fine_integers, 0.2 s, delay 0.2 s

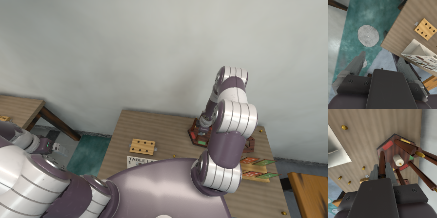R 343 -328 187, 1 -1 -100, 90 -43 1, 21. L 280 420 406, -1 -1 -100, 0 -100 1, 94. Base. Camera 12 -14 1020, 55 -12 -83, -21 -98 0
34328,-32840,18740,26404,16744,28,2073,28004,41963,40591,31358,-11,-138,9400,0,0,0

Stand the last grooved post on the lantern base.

34332,-32812,18520,26387,16731,73,0,27983,41949,40603,31360,-11,-123,9400,16,10,1
